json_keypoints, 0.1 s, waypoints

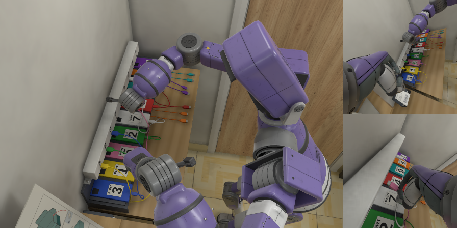R 542 -164 992, 14 0 -99, -10 -100 -2, 0, tips 17 38 107, 19 52 108, 7 45 62, -10 43 56. L 391 233 1263, 0 0 -100, -71 70 0, 5, tips 17 -32 106, 18 -62 108, 6 -43 74, -10 -41 66. Base. Camera 256 595 2078, 10 -57 -82, -98 -17 0
{"right": {"points": [526.1, -164.5, 1111.2, 543.4, -154.2, 992.5, 541.5, -174.1, 992.2], "thumb": [16.8, 38.0, 106.7], "index": [19.1, 51.7, 108.4], "middle": [6.9, 44.8, 61.9], "ring": [-10.1, 43.2, 56.0]}, "left": {"points": [391.7, 233.5, 1383.3, 382.4, 242.2, 1263.3, 400.2, 224.6, 1263.3], "thumb": [17.3, -32.4, 105.9], "index": [17.9, -61.6, 108.0], "middle": [6.3, -43.2, 73.8], "ring": [-10.1, -40.5, 66.3]}, "base": [0.0, 0.0, 0.000]}

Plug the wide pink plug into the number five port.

{"right": {"points": [529.1, -166.0, 1114.4, 542.9, -152.9, 995.5, 541.9, -172.8, 994.8], "thumb": [18.5, 45.3, 103.0], "index": [20.5, 44.6, 104.2], "middle": [6.8, 44.8, 62.4], "ring": [-10.1, 43.2, 55.9]}, "left": {"points": [392.1, 232.8, 1383.5, 382.1, 242.0, 1263.6, 400.8, 223.9, 1263.5], "thumb": [17.8, -32.3, 106.7], "middle": [6.2, -43.4, 73.1], "ring": [-10.1, -40.5, 66.4]}, "base": [0.5, 0.0, 0.000]}
